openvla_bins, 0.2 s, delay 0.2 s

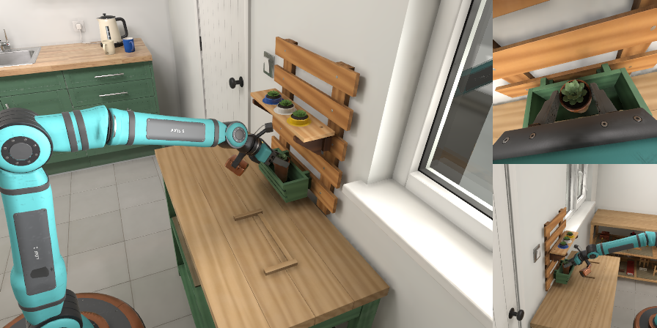R 120 -17 1190, 75 33 57, 37 50 -78, 57. Base. Camera 767, 0 -84 -54

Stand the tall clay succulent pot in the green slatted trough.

128 128 128 128 128 128 175 128 128 128
